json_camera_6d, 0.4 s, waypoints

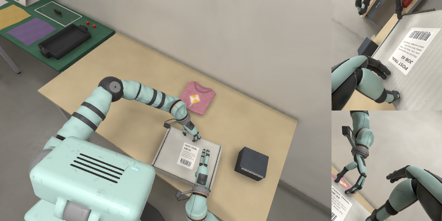R 154 214 827, 20 -33 92, 21 -91 -37, 81, tips 12 -12 103, 18 87 105, 3 89 105. L 117 131 960, -3 53 85, -85 -46 26, 38, tips 11 -15 105, 18 -66 105, 3 -65 105. Base. Camera 1745, 5 -55 -84
{"right": {"position": [0.154, 0.214, 0.827], "rotation": [-0.957, -0.265, 0.114, 0.206, -0.905, -0.372], "gripper": 0.081, "thumb": [0.012, -0.012, 0.103], "index": [0.018, 0.087, 0.105], "middle": [0.003, 0.089, 0.105]}, "left": {"position": [0.117, 0.131, 0.960], "rotation": [-0.522, 0.719, -0.459, -0.853, -0.456, 0.256], "gripper": 0.038, "thumb": [0.011, -0.015, 0.105], "index": [0.018, -0.066, 0.105], "middle": [0.003, -0.065, 0.105]}, "base": [0.000, 0.000, 0.000]}

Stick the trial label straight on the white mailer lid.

{"right": {"position": [0.163, 0.215, 0.825], "rotation": [-0.958, -0.265, 0.113, 0.206, -0.906, -0.371], "gripper": 0.081, "thumb": [0.012, -0.012, 0.103], "index": [0.018, 0.089, 0.105], "middle": [0.003, 0.089, 0.105]}, "left": {"position": [0.115, 0.133, 0.966], "rotation": [-0.522, 0.718, -0.461, -0.853, -0.451, 0.264], "gripper": 0.047, "thumb": [0.010, -0.005, 0.105], "index": [0.018, -0.065, 0.105], "middle": [0.003, -0.065, 0.105]}, "base": [0.000, 0.000, 0.000]}
